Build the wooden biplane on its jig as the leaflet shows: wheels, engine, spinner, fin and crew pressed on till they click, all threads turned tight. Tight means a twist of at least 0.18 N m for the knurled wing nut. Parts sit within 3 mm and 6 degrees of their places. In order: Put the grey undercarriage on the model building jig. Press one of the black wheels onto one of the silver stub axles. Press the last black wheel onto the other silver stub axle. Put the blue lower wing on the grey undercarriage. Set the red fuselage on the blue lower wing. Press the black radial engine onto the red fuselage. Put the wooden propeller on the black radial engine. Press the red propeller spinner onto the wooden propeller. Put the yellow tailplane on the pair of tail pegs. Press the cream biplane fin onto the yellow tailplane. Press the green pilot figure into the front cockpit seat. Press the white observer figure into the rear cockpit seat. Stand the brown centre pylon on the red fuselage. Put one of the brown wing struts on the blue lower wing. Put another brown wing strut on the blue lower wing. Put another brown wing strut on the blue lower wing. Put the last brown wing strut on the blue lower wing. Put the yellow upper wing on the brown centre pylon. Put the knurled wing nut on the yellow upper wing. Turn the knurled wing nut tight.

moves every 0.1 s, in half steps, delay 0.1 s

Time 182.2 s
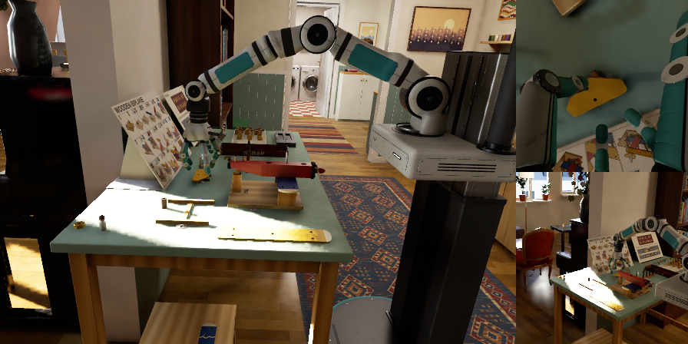C520 R453601541500600500400500493065t500459647i611464631m523533647r476533646l387464629e544493523

hold
R504492510500506500500
R506486520500512500500
R507484532498518500500
R505488538498522500500
R505502528500516500500
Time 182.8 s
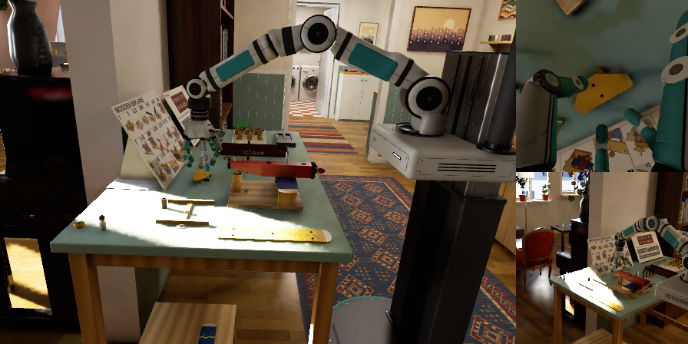C520 R454599544500600500400500501065t500459647i611464631m523533647r476533646l387464629e544493525

R502514512
R502512504500502500500
R502504502
hold
hold
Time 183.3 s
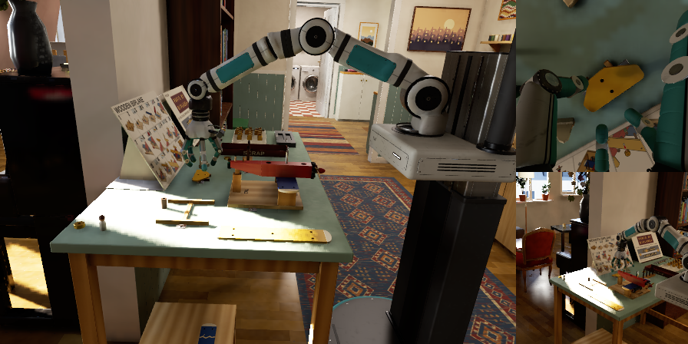C520 R454601548500600500400500509065t500459647i611464631m523533647r476533646l387464629e544494527

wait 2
R502508498
R504522498
R504536500
R502542500
R502534500
